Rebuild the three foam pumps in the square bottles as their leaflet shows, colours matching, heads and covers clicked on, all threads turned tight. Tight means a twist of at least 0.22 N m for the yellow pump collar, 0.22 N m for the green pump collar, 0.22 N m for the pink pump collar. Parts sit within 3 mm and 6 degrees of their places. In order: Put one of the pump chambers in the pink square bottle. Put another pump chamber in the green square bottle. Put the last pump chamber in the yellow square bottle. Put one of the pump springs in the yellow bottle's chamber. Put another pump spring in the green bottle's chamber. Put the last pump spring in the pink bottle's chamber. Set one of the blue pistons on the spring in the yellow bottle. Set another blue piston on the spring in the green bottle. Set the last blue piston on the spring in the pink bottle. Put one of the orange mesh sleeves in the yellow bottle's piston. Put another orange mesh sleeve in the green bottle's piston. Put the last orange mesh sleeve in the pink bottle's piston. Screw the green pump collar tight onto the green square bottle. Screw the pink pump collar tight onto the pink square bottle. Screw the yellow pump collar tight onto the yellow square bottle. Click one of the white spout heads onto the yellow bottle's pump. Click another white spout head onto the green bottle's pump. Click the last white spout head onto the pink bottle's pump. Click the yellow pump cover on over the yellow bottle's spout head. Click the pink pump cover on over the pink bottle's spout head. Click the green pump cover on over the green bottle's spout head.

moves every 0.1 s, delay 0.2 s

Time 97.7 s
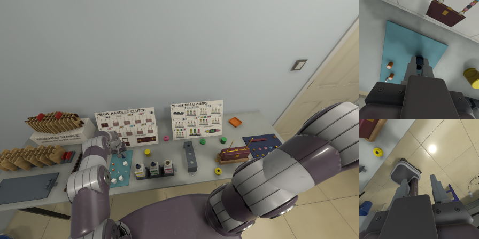C546 R607655301500600500590500456053e568543283 L397715368499600500595501531016e416611320

L538466488
L543470487
L546474485
L546477485
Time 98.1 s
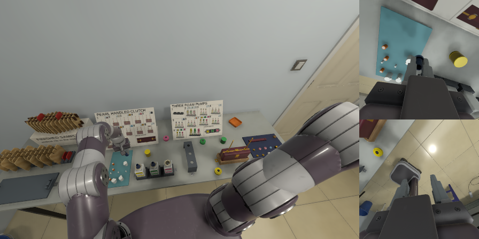C546 R607655301500600500590500456053e567543284 L412701364499600501595501531016e425592319

L547480485
L548482485
L549484485
L549485485
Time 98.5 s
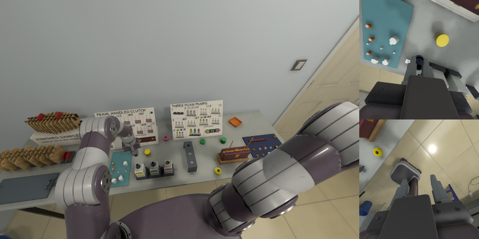C546 R607655301500600500590500456053e567543284 L431693358499600500595501531016e437580316

L549487484
L549488484
L550490484
L550492484
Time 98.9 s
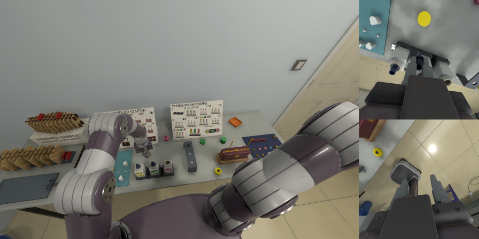C546 R607655301500600500590500456053e567543284 L450688353499600500595501531016e446575313

L550494485500500499500
L547497485
L538502488
L526507491
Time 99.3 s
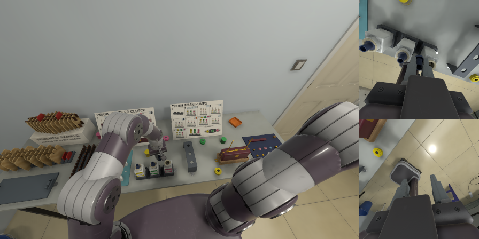C546 R607655301500600500590500456053e567543284 L473685346499600500595501531016e462571308

L513506495
hold
hold
hold
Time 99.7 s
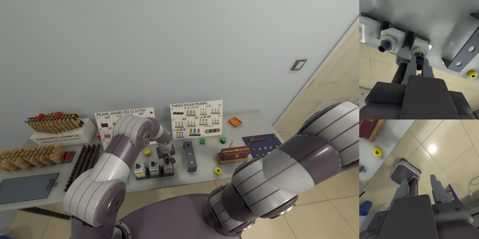C546 R607655301500600500590500456053e567543284 L480687344500600500595500531016e466572308

L500503499
L500507499
L499509499
L499509499
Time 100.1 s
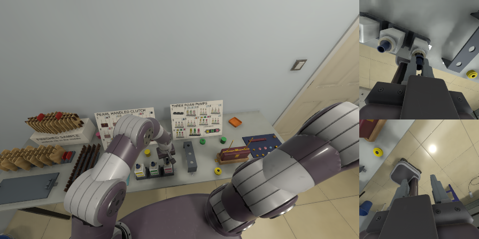C546 R607655301500600500590500456053e567543284 L480688344500600500595500531016e467573308

L499509499
L499508499
L499505499
hold
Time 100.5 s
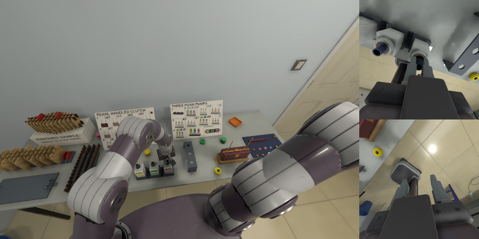C546 R607655301500600500590500456053e567543284 L480693344500600500595500531016e467576309

hold
L499499500500500500512
hold
hold
hold
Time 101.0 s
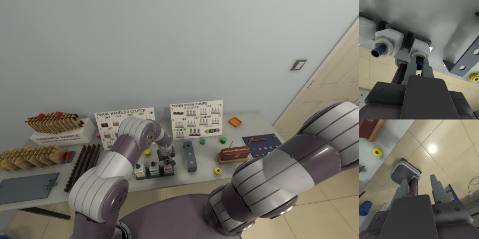C546 R607655301500600500590500456053e567543284 L480693344500600500595500531028e467577310

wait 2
L500487499
L497473498
L485465496500498500500
L470466494500496500495
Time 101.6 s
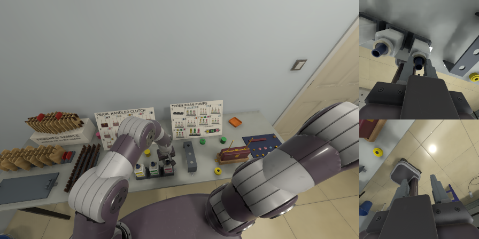C546 R607655301500600500590500456053e567543284 L480690344500600500595500531028e466573308

L456476492500494500500
L447488491500492500500
L444499489499492500500
L444505490499492501500
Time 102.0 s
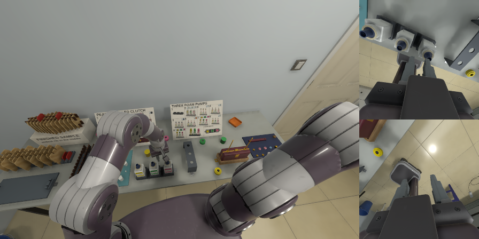C546 R607655301500600500590500456053e567543284 L466678342500600501593499537023e455563303

L444509490500492501500
L445511489500492501500
Re500501500 L444513489500493501500e466506506
L445515490500493501500
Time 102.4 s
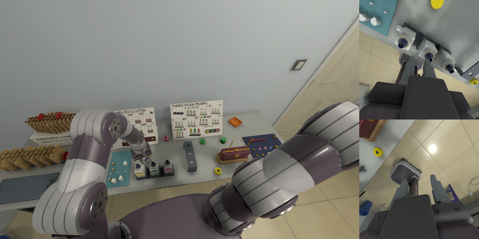C546 R607655301500600500590500456053e567543284 L446680339501600500588499547023e445563303

L445517490500492501500
L446519490500492501500
L447522490500493501500
L448524491500493501500
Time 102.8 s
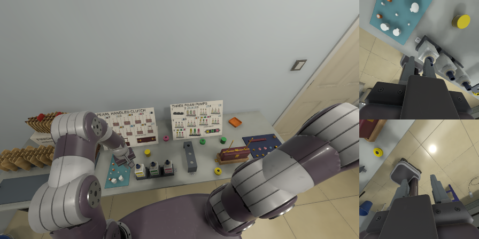C546 R607655301500600500590500456053e567544284 L421688335501600500582499557023e426569305

L449526491500493501500
L451528491500493501500
L455532491500494501500
L460536492501495501500
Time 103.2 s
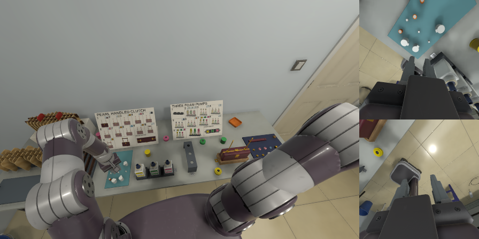C546 R607655301500600500590500456053e567544284 L399698331501600500576499565023e411579305

L472534494501496502500
L484527497
L494516498500499501500
hold
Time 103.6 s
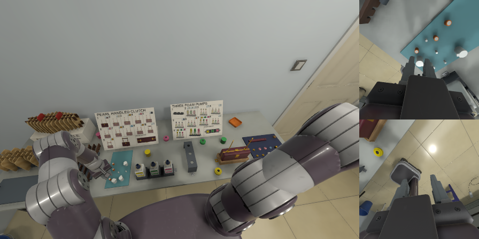C546 R607655301500600500590500456053e568544284 L386711329501600500572499570023e403590305

hold
hold
hold
hold
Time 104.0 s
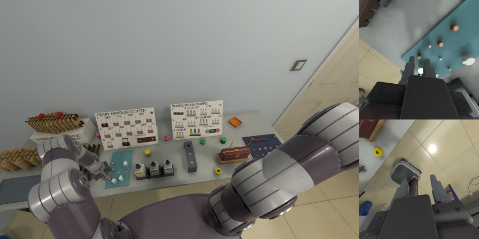C546 R607655301500600500590500456053e567544284 L384715329500600500571500570023e401594306

L499507500
L499514500
L500517499
L500514500
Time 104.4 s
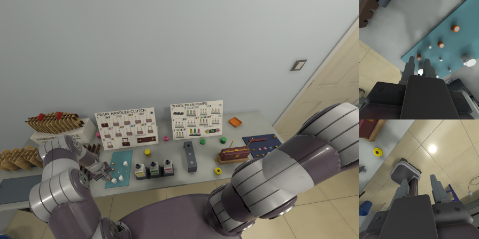C546 R607655302500600500590500456053e567544284 L384718329500600500571500570023e401597306

L500508499
hold
hold
hold
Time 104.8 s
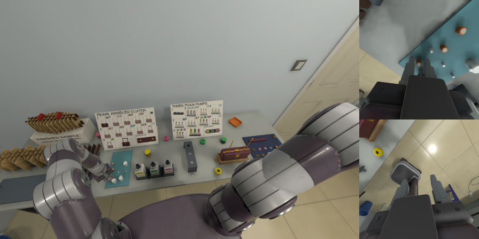C546 R607655301500600500590500456053e567544284 L384722329500600500571500570023e401601307

hold
hold
hold
L501499500
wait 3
L500500499500500500486
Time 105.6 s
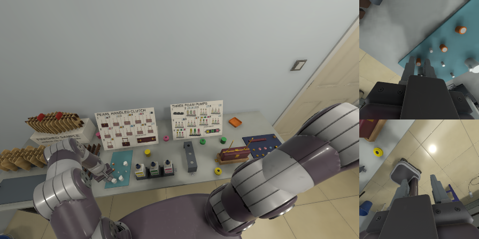C546 R607655301500600500590500456053e567544284 L385722329500600500571500570023e401601307

hold
hold
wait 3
L500485499
L502471499
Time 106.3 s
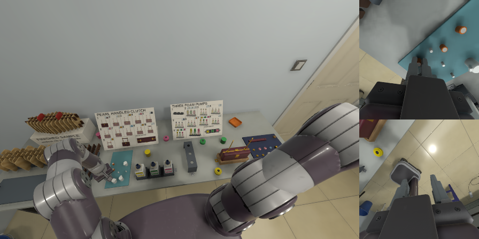C546 R607655301500600500590500456053e567544284 L385722329500600500571500570011e401601307

L512462502
L525460504
L535461506
L541464507
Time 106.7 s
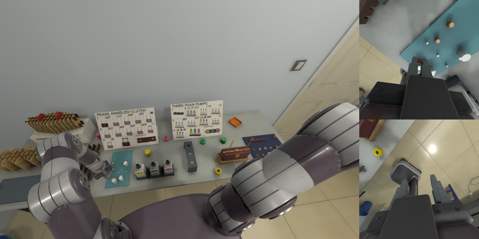C546 R607655302500600500590500456053e568544284 L390709330500600500571500570011e406588306

L544468507
L545471507
L546473507
L548473508
